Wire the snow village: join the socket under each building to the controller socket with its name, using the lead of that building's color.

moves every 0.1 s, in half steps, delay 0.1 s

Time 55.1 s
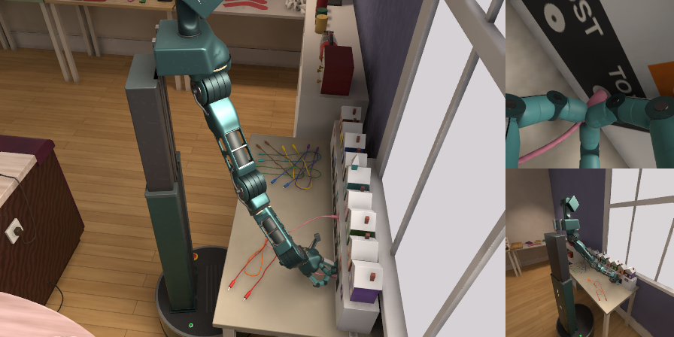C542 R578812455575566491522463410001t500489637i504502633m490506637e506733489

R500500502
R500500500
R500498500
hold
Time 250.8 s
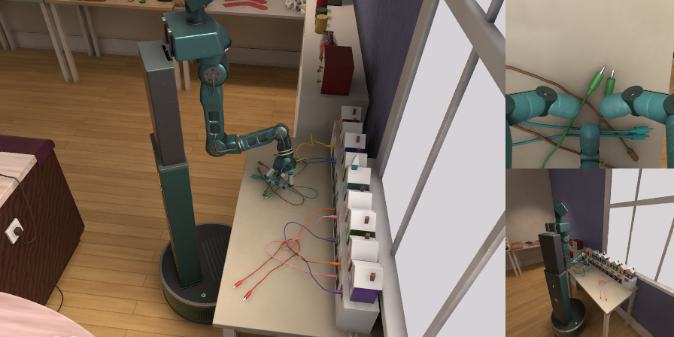C542 R534805564472595489424484563021t500481637i516509637m484509637e472759577

R505526536481452530500
R503522528483462524500
R504518521488470520500
R502510513493484513500
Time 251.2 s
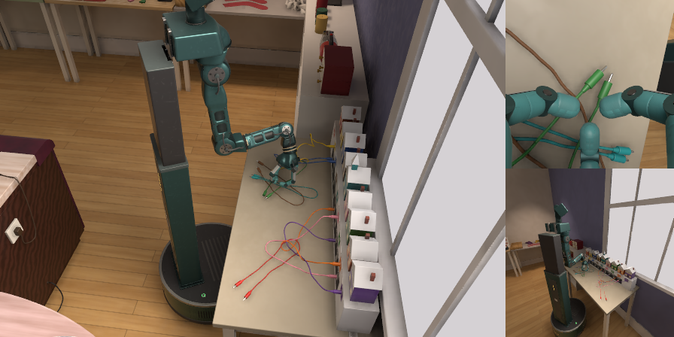C542 R535809570460585466412474539021t500481637i516509637m484509637e478759579

hold
hold
R499500498
hold
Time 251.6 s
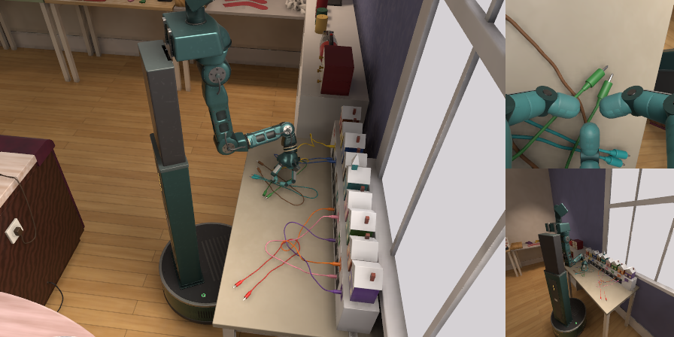C542 R535810571459583462411472535021t500481637i516509637m484509637e480759580

hold
R488510490500498500500
R477520480500494500500
R469532473500492500500
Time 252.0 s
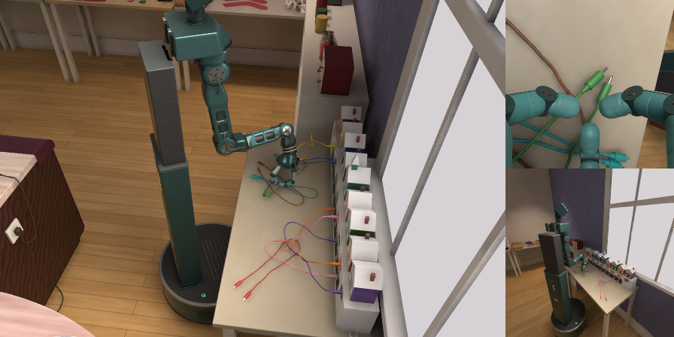C542 R533812569459583461410471534021t500481637i516509637m484509637e477759579

R469538475500492500500
R478540482
R489536492
R498528496
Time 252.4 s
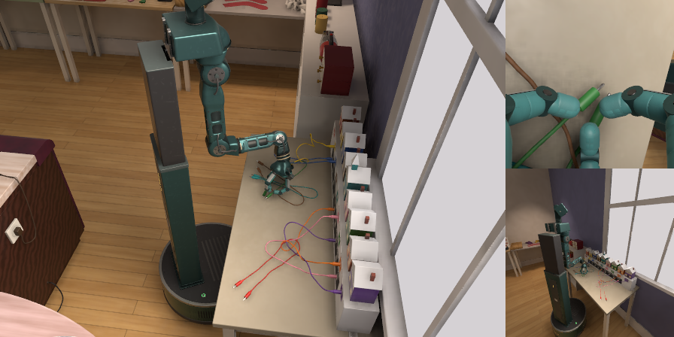C542 R529819565461583460409471530021t500481637i516509637m484509637e472759577

R499518498
R500508500
hold
R500504500
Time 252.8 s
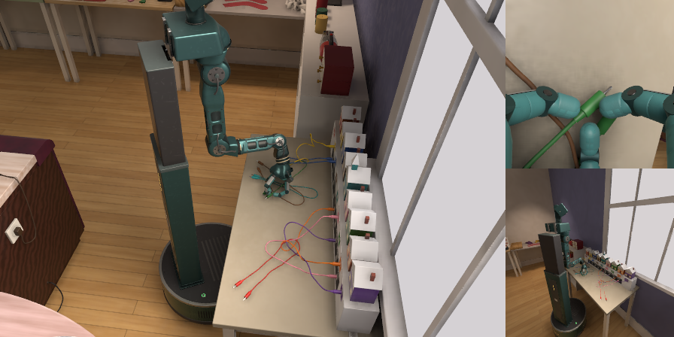C542 R528822565461583460409472530021t500481636i516509637m484509637e472759577

R500504500500500500500
Rm500500499
Rt500503500i497498500m503498500
R500506500t500505500i495497500m504498500
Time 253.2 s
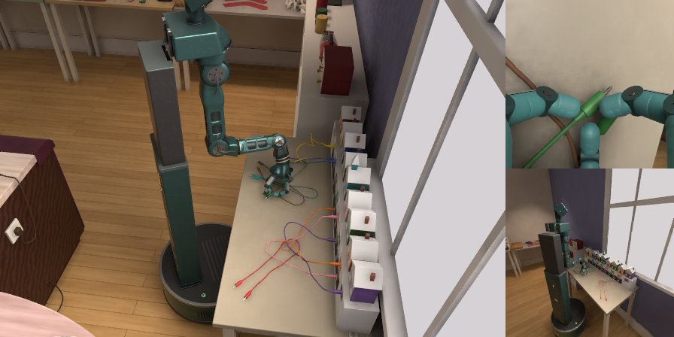C542 R528822565461583460409472530021t500481636i516509637m484509636e472759577

R499508498500502500500
R499508498t500505500i495497500m504497500
R499510498t500504500i495497500m504497500
Rt500504500i495497500m505497500
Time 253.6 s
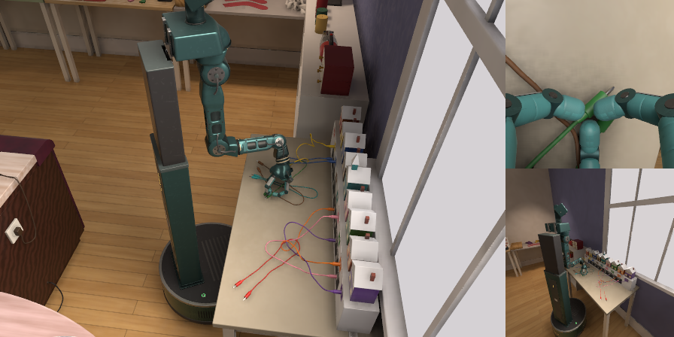C542 R529822565461584461409472531011t500486637i511506637m487508637e472759577

R496508497t500505500i499500500m501500500
R496508497t500505500
R496506497t500502499i498499499m503498498
R496500497t500503497i494497497m507496496
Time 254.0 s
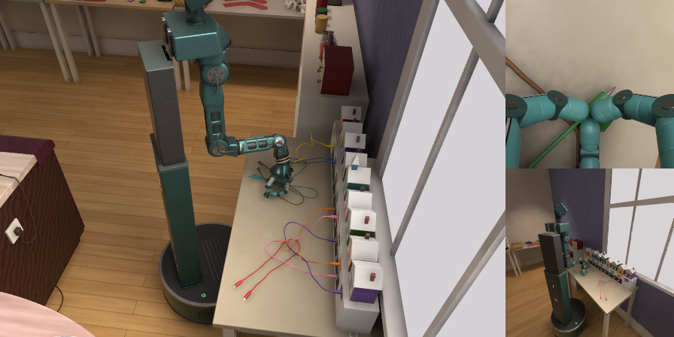C542 R529822565461584461409472531007t500490638i509505637m488507637e472759577

R496492497
R496478497t500504497i495497497m507496496
R499470498t500505496i496498497m508496495
R500476500i496498497
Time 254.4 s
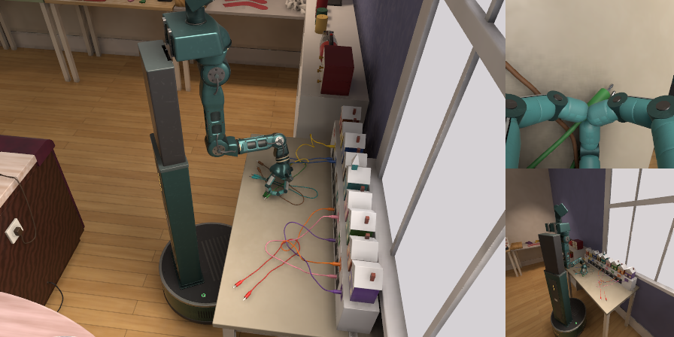C542 R528819565461583461409472531002t500490637i505503634m490506637e471759577

hold
Ri496498498
hold
R503494501500504500500t500506496i495497497m508495494
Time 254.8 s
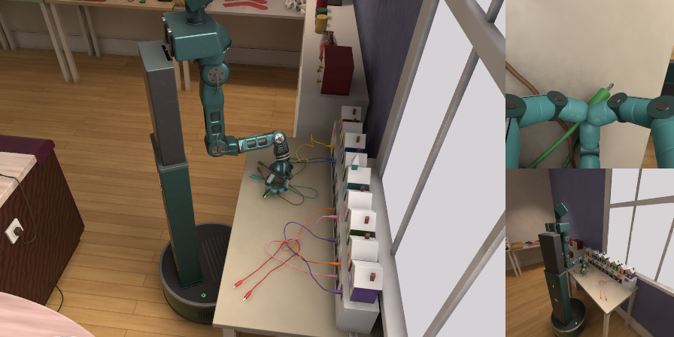C542 R528817565461583460409472531002t500490637i505503634m490506637e471759577

R510466497499516498500t500507495i494496496m509495493
R520436490498530496500m510494493
R521416480497546499500i493496495
R515416472498554501500t500508494m511494492
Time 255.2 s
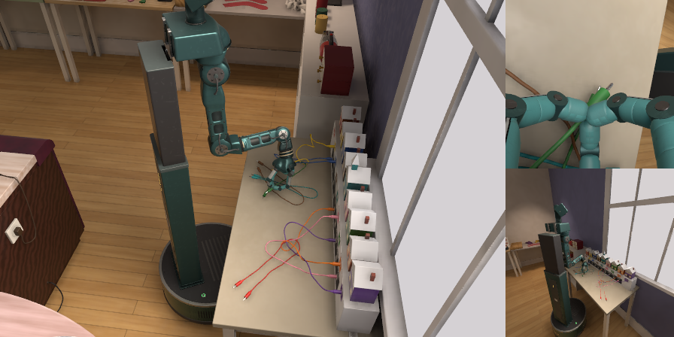C542 R531806563455583468416474548001t500489637i505503634m490506637e477759578

R510430466500554504500t500509493i491495493m512493490
R503450462499548507500t500510492i490494492m513492489
R500466464499538507500t500509493i491495493m512493490
R497478472498528505500t500508494i493496495m510494492
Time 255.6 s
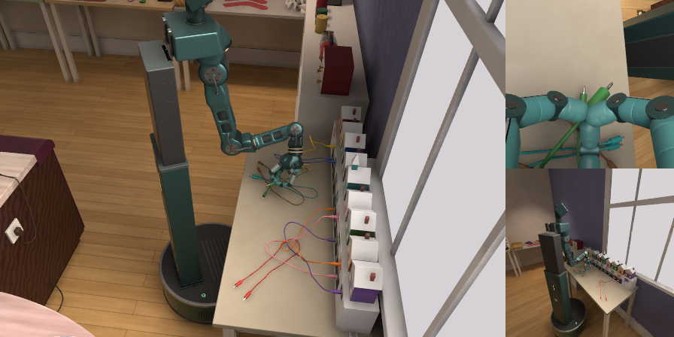C542 R532796557445582484436472572001t500490637i504503634m490506637e487758578

R499488485500516504500
hold
hold
hold
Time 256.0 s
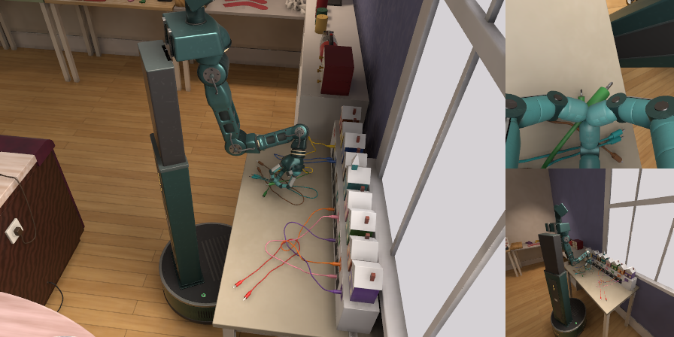C542 R532793555442581490445470578001t500489637i504503634m490506637e491757576

hold
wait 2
B500500499
B500500494
B501500485
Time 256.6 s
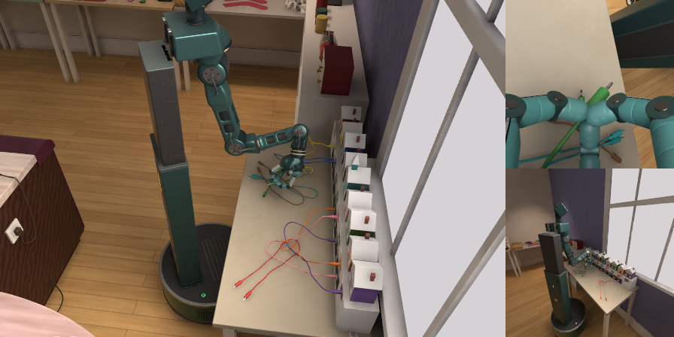C542 R532793555442581489444470577001t500489637i504503634m490506637e491757576

R499500498 B502500474
B503500464
B503500455
B504500446
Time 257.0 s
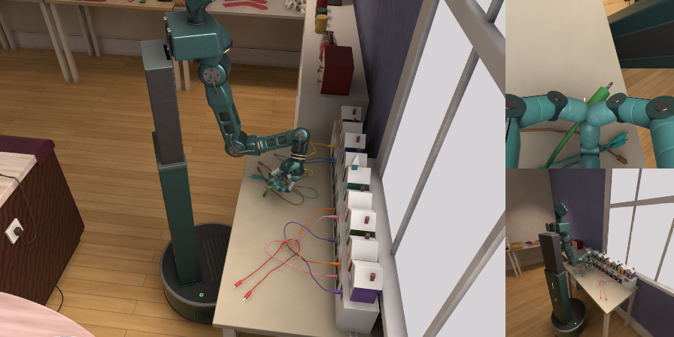C542 R531793547441581495452470582001t500489637i504503634m490506637e492757573

R499500498 B504500439
B505500432
B505500426
B505500421
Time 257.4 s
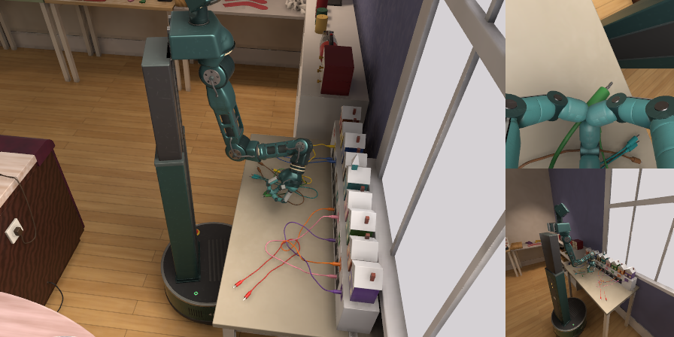C542 R527793535441581505466470589001t500489637i504503634m490506637e494757568

B505500418
B506499415
B506499413
B506499413
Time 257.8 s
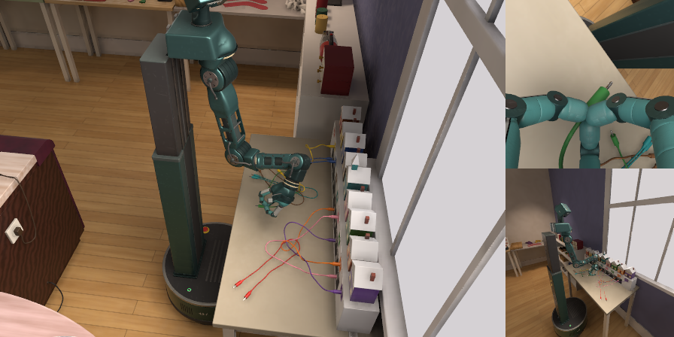C542 R519793520444581518488470595001t500489637i504503634m490506637e494757559

B506499415
B506499417
B505499420
B505500425
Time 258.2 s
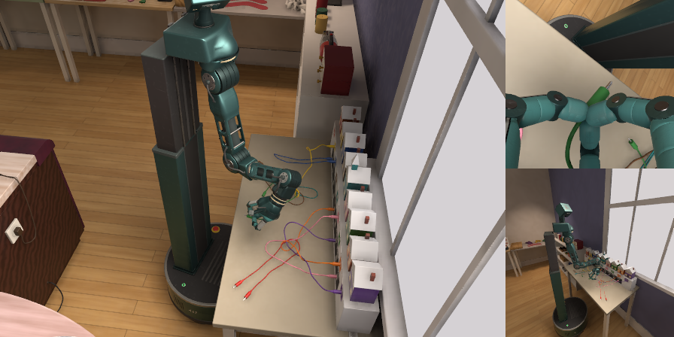C542 R507793506450581531511470595001t500489637i504503634m490506637e493757550

B505500431
B504500438
B503500445
B503500453
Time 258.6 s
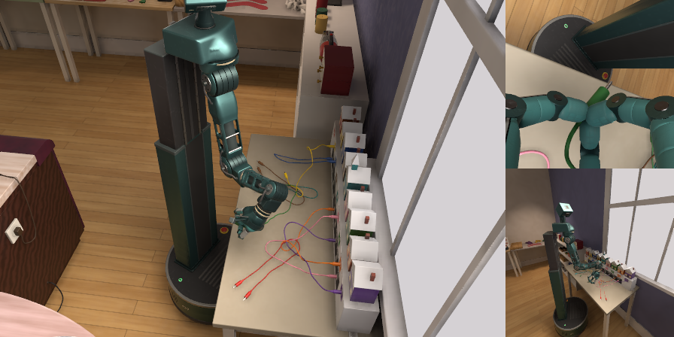C542 R495793496457581541530470590001t500489637i504503634m490506637e489757542

B503500463
B502500472
R502500500 B501500482
hold
